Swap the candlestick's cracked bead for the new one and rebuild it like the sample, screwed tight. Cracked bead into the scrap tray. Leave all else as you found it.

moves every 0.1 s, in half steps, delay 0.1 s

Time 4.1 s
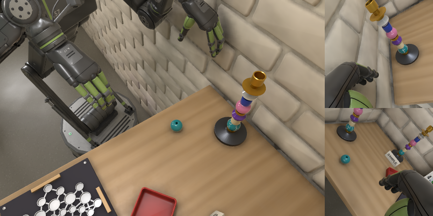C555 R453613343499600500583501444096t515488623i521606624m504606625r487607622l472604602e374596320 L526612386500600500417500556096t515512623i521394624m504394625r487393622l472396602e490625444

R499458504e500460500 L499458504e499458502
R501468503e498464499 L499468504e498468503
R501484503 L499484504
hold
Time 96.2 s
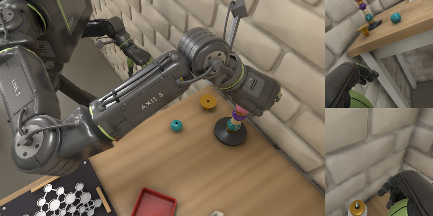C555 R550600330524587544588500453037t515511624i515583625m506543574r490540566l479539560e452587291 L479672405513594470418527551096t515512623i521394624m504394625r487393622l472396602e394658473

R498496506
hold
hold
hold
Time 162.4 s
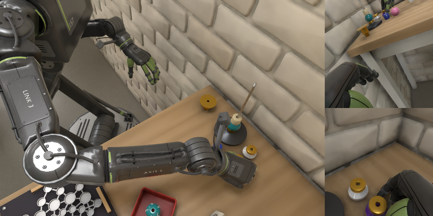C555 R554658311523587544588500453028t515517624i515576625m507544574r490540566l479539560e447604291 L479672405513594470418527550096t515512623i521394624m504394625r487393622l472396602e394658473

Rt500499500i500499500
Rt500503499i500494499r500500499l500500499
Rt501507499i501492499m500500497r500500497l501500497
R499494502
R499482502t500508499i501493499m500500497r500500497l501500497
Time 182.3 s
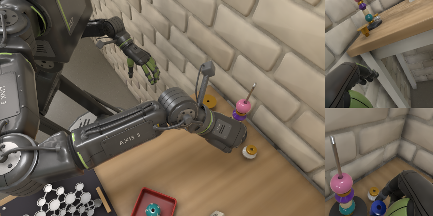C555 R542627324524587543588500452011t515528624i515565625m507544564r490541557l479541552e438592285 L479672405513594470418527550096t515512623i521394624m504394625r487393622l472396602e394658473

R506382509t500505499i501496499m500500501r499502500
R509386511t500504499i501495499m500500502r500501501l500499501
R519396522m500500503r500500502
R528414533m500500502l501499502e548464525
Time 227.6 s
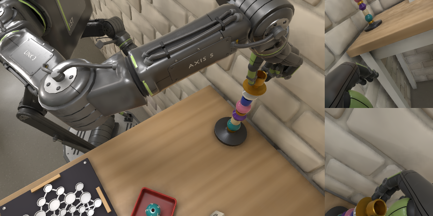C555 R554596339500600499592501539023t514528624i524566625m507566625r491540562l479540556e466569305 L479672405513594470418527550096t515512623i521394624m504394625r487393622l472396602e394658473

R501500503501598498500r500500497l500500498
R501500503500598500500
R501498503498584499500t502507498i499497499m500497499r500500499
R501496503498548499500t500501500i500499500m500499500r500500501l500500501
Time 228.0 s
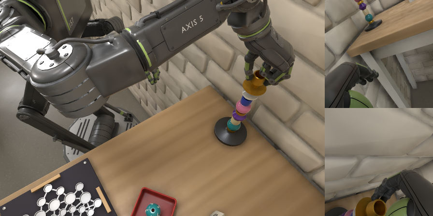C555 R554596339500600500595500470023t514527624i524565625m507566625r491540559l479540553e466563306 L479672405513594470418527550096t515512623i521394624m504394625r487393622l472396602e394658473

R499494502500500500500t500499500i500502500m500502500r500500502
R499494502499448502500t500497500i500504500m500504500e483506479
R497496501501414503500t501494500i500508500m500508500l500500501
R497494501502404501500t501494500m500506500r500500502l500499502
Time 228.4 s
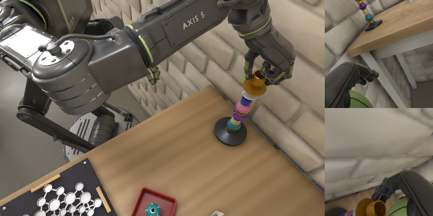C555 R555596339499600499598501483029t514524624i524568625m507569625r491540561l479540555e466562307 L479672405513594470418527550096t515512623i521394624m504394625r487393622l472396602e394658473

R496496502502404501500t501506500i500495500m500496500r499500505l500499505
R498496503502404501500t501507500i499495500m500489500
R499498504503404499500t500507500i499495500
R499498504503408499500t500501500i500495500
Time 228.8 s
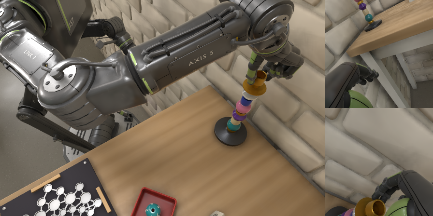C555 R554595339499600499586501552026t515526625i524567625m507566625r490540565l478539559e466568305 L479672405513594470418527550096t515512623i521394624m504394625r487393622l472396602e394658473

R498498503502416501500t500505499i500498500m499500500
R495500504500442500500t500510497i500497499m499499499r500501498l501500498
R496502502t500514496i499496498m500497498r500500497
R497502501498518499500l501500497e483498479
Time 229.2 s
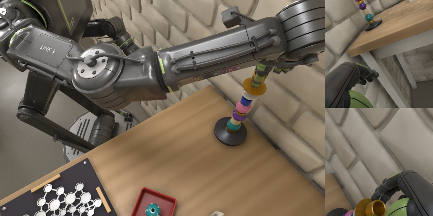C555 R555595339500600500550500587024t515526624i524565625m506565625r490540565l479539559e475570315 L479672405513594470418527550096t515512623i521394624m504394625r487393622l472396602e394658473

R499500502498558499500t500512497r500500497
R499500502498580499500t501510498i499497500m500497499r500500497l501500498
R499500502498590499500t501508499i499498500r500500497l501500498
R499500504498594499500t502510498i499496499m500496498r500500497l500500498
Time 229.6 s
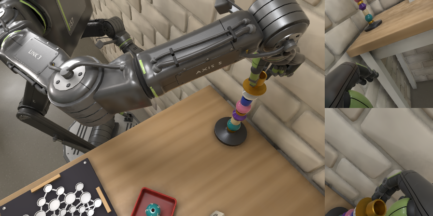C555 R554596339500600500582501557023t514528624i524566625m507566625r490540561l479539556e469570307 L479672405513594470418527551096t515512623i521394624m504394625r487393622l472396602e394658473

R501500503498596499500t502511497m500495498l500500498e480468491
R501500503499596497500r500501497l500501498
R501500503499598497500l500501498
R501500503498590499500t501508498i500497499m500497499r500501499
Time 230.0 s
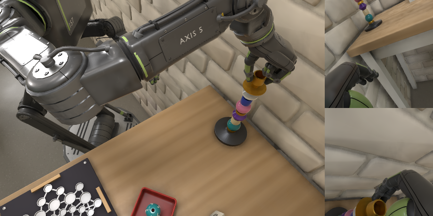C555 R554596339500600500600500499023t514528624i523565625m507566625r490540558l479540553e464564304 L479672405513594470418527550096t515512623i521394624m504394625r487393622l472396602e394658473

R501496503498556499500t500502500i500499500m500499500r500500501l500499501e517478528
R500494500t500499500i500501500m500501500
Rt501497500i500504500m500503500r500499501
R499496502t501495500i500506500m500506500r500499501
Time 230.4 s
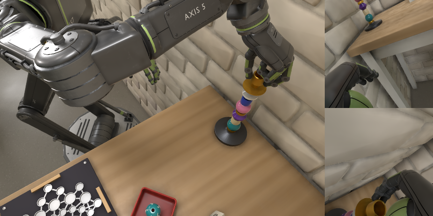C555 R554596339501600500591499458025t513526624i524566625m507566625r490540558l478539553e467560309 L479672405513594470418527550096t515512623i521394624m504394625r487393622l472396602e394658473

Rt501494500i500507500m500506500r500500502l500500503
R498496503t501496500r500500502
Rm500502500r500500505l501499503
Rl501499503
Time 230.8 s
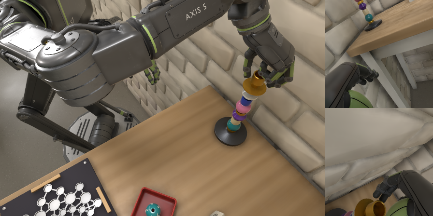C555 R555596339500600500591500458039t515520624i524573625m507573625r490540561l478539556e468560309 L479672405513594470418527550096t515512623i521394624m504394625r487393622l472396602e394658473

R496496502r500501503l501500502
Rr500500502
Rr500500502l500501501
Rr500500501
Rl500500501
hold
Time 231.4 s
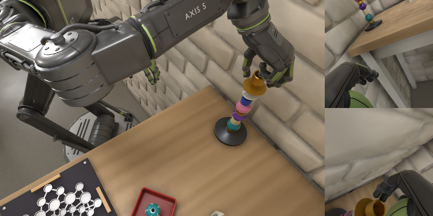C555 R554596339500600500591500458039t515519624i524574625m507573625r490540566l479539559e467560309 L479672405513594470418527550096t515512623i521394624m504394625r487393622l472396602e394658473

R498496503499474502500
R498496503501434503500
R497498501502410501500
R496498499502404501500
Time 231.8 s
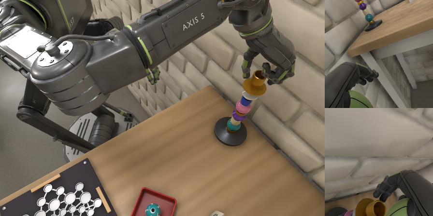C555 R554595339499600500599501488039t515519624i524574625m507573625r490540566l479539559e466562307 L479672405513594470418527550096t515512623i521394624m504394625r487393622l472396602e394658473

R497498501502404501500t500512500i500489500m499489500e500526493
R499498504502404501500
R499496504503406499500t500502500i499500500m500499500
R498498503503408499500t501504498i499501499m500501499r500501499l500500499
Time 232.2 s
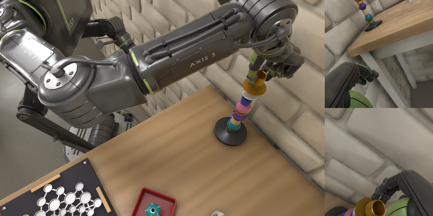C555 R554595339499600500583501556024t515526625i524566625m506565625r490540566l479539559e466568305 L479672405513594470418527550096t515512623i521394624m504394625r487393622l472396602e394658473

R496500502501420498500t501509497i499498499m500499498r500500497l501500497
R498500503500452500500t501510497m500496498
R498500503498490499500t500509498i500496499m500496499r500500497l501501497
R498502503496534499500t499509498r500500497l500500497
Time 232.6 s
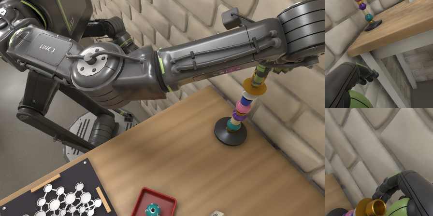C555 R555595339500600501549500587024t517528623i523567625m506566624r491540563l479539557e475570315 L479672405513594470418527551096t515512623i521394624m504394625r487393622l472396602e394658473

R497502501497566501500l500500498e456496444
R499500502498584499500r500500497l500500498
R501500503498592499500t501509498l500501498
R501500503498594499500r499501497l500501498
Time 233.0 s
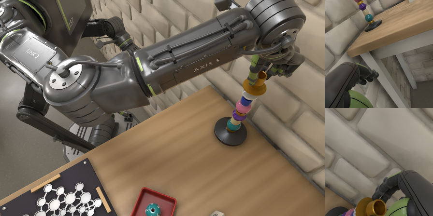C555 R554596339499600500585501553024t515528624i523566624m506567624r491540560l479539554e468569306 L479672405513594470418527550096t515512623i521394624m504394625r487393622l472396602e394658473

R501500503499596497500
R501502503498596496500e497460512
R502502501498598499500r500501499l500501499
R500498500498582499500t501505499i500498500m500498500
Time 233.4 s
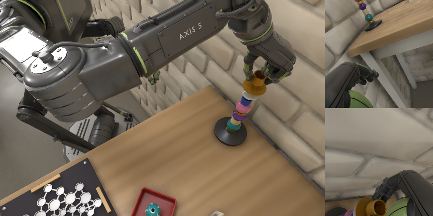C555 R554596339500600500600500494024t515528624i523566624m506567624r490541557l479540552e464563305 L479672405513594470418527550096t515512623i521394624m504394625r487393622l472396602e394658473

R500496500498544499500t500501500i500499500m500499500r500500501l500500501
R500496500499494502500t500498500i500502500m500502500r500499501l500499501
R500496500501444503500t500496500i500504500m500504500
R497496501501412503500i500505500m500504500
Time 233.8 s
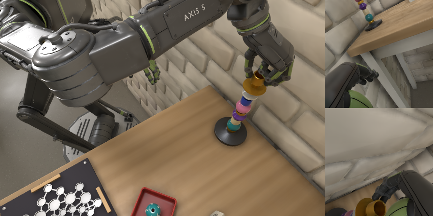C555 R554596339500600500593500462026t515526624i523567625m506567625r490541558l478541553e467559309 L479672405513594470418527550096t515512623i521394624m504394625r487393622l472396602e394658473

R496496499502404501500t500498500i500502500m500503500
R496494502503404499500t500504501i500496501m500496501r500500508l501499507e501528488
R498496503503404499500i500492501m500496501
R499496504500404500500t500504500i500497500m500496500
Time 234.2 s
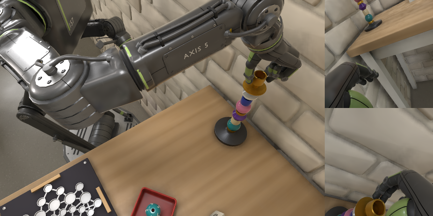C555 R554595338499600500596501529031t515524624i524570625m506570625r490540560l478540554e465566304 L479672405513594470418527550096t515512623i521394624m504394625r487393622l472396602e394658473

R499500504500410500500t500505500i500501500m500494500
R498498503502416501500t500505499i500498499m500498499
R496500502502444501500t500510498i499495499m500497499r500500498l500500498
R498502503t500513496i499493498m500496497r500500497
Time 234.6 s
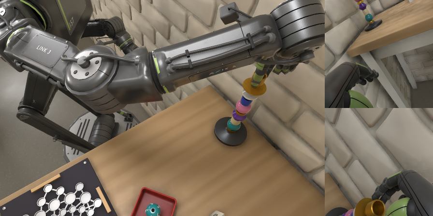C555 R555595339499600500553500585025t516526625i524566625m506566626r490540566l479539560e473570313 L479672405513594470418527550096t515512623i521394624m504394625r487393622l472396602e394658473

R498502503498524499500i499495499m500496498r500500497l501500497
R498502503497562498500t499512497r500500497e459498443
R497500501498582499500r500500497l501501497
R499500502498590499500t501512497r500500497
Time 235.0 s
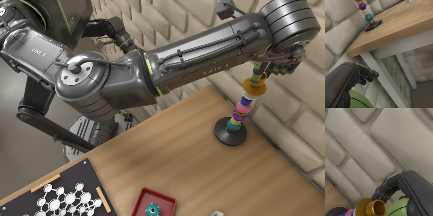C555 R554596339500600499573501569023t514528624i523565625m506566625r490540562l479539556e471570309 L479672405513594470418527551096t515512623i521394624m504394625r487393622l472396602e394658473

R501500503498594499500e470474477
R501500503499596497500m500495499r500501497l500500498
R499502502499596497500
R500502500498598499500e513462528
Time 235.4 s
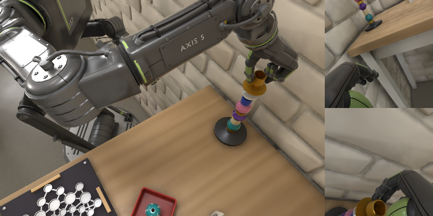C555 R554596339500600500600500506023t514528624i523565625m506566625r490541559l479540553e464565304 L479672405513594470418527550096t515512623i521394624m504394625r487393622l472396602e394658473

R502500501498588499500t502507498i500497499m500497499l500500499
R502496501498552499500t500502500i500499500m500499500r500500501l500500501
R500494500t500499500i500502500m500502500
Rt500497500i500504500m500504500
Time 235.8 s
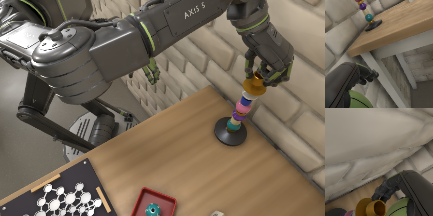C555 R554596339500600500591500458025t513526624i524565625m506566625r490541558l479540553e467559309 L479672405513594470418527550096t515512623i521394624m504394625r487393622l472396602e394658473

Rt501494500i500507500m500507500r500500501
Rt501494500i500506500r500499503l501499502
Ri500504500r500498503l500499504
Rt501499500i500502500r500498503
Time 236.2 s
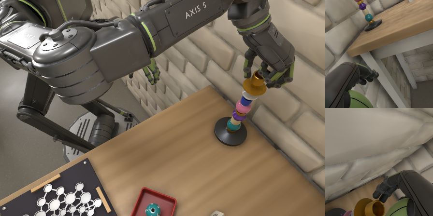C555 R555596338500600500590500457036t514521624i524572625m506573625r490541560l479540554e467558310 L479672405513594470418527551096t515512623i521394624m504394625r487393622l472396602e394658473

Rr500500502l500500503
R498498503500470500500r500500502
R497498505502430501500l500500502
R494498501501408503500r500500502
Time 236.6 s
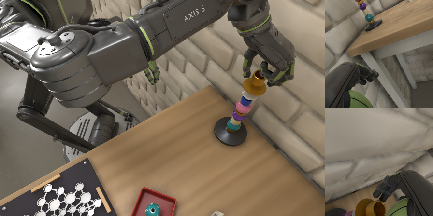C555 R555596339500600500594500466039t515520624i524574625m506574625r491539563l479539558e466559308 L479672405513594470418527550096t515512623i521394624m504394625r487393622l472396602e394658473

R496496499502404501500t500502500i500499500m500499500r499501502e490528479
R499496502502404501500t500511500i500489500m500489500
R501496503502404501500t500505500i500498500m500498500r500501500
R499500504502406501500t500505500i500495500m500495500r500501500
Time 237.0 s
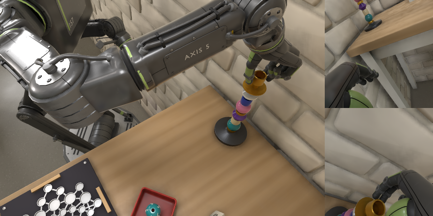C555 R554595339499600499594501534033t515523625i524571625m506571625r490540566l478539560e465566304 L479672405513594470418527551096t515512623i521394624m504394625r487393622l472396602e394658473

R498500503503410499500t500501500i500499500
R498498503503422499500t500506498i500496499m500496499l501500499
R498500503500456500500t500510497i499495499m500495498r500500497l501500497
R498502503498496499500t500512497i499495499m500495498
